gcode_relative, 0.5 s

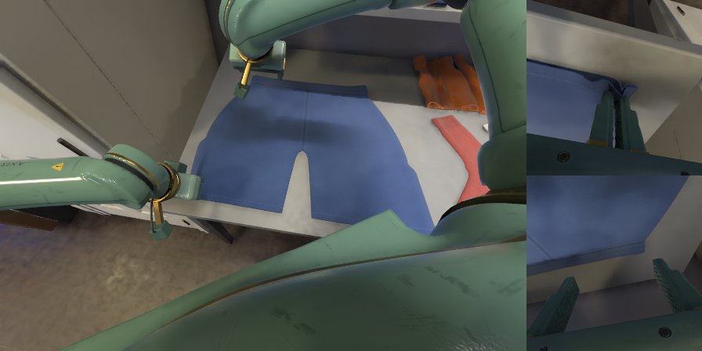R 603 -189 128, 52 -30 -80, 50 86 0, 82. L 407 74 17, 29 -17 -94, 50 86 0, 5. Base. Head -21 63. Camera 170 -23 449, 42 -16 -89, -36 -93 0

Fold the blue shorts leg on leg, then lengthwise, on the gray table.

T1 G91 G1 X59.6 Y-12.0 Z-48.8 A-2.1 B-3.5 C0.1 S44.9
T2 G91 G1 X0.0 Y0.0 Z0.0 A0.0 B0.0 C0.0 S0.0
